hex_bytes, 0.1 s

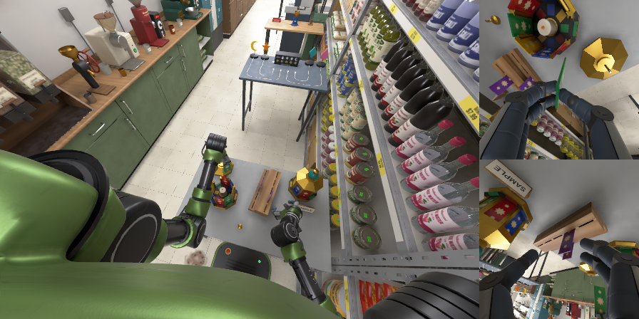R 217 795 235, -1 85 52, -85 26 -45, 62, tips 0 -40 145, 12 39 147, -12 39 147. L -75 749 471, 25 97 -3, -49 16 86, 0, tips 0 6 144, 12 -8 146, -12 -8 146. Base. Camera 1006, 0 84 54, 100 0 0

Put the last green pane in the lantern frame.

8008008008008008008168008008008008008008008008008D37F27DA7DF7FC7F9FFF800800800800800800800800800800800800
